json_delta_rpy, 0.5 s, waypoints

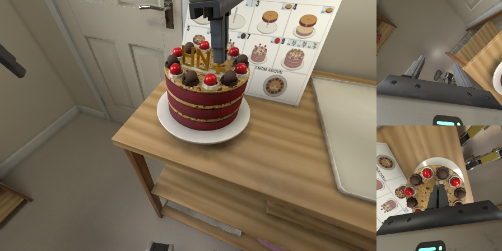R 435 -16 210, -6 -16 -99, -92 39 0, 2. L 372 421 183, 25 7 -97, 26 -97 0, 68. Base. Camera 118 9 356, 66 8 -74, 11 -99 0

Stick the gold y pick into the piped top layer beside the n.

{"right": {"position": {"x": 0.0, "y": 0.0, "z": -12.0}, "rotation": {"roll": -0.1, "pitch": 0.5, "yaw": 0.5}, "grip": 0.00}, "left": {"position": {"x": -1.2, "y": -0.2, "z": -0.2}, "rotation": {"roll": 0.1, "pitch": 0.1, "yaw": 0.5}}, "base": {"forward": 0.0, "left": -0.1, "turn_left": 0.0}}
